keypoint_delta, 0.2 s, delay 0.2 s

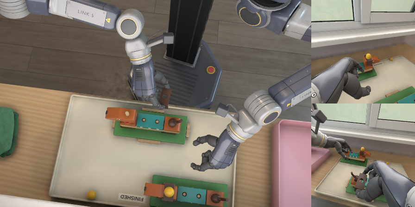R 29 839 276, 51 85 -13, -24 -1 -97, 29, tips 15 17 124, 15 78 125, 7 44 64, -9 41 57, -21 40 52. L 120 864 108, -58 81 8, 13 0 99, 30, tips 15 -16 124, 15 -79 126, 7 -43 74, -10 -40 66, -21 -39 60. Base. Camera 1053, 0 96 29, 100 0 0

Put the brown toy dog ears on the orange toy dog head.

R405495468497500499510501527t501522495i502478495m500501498r499501499l500501499 L500500500500500505499500496t500500500i500500499m500500500r500500500l500500500 B500500500
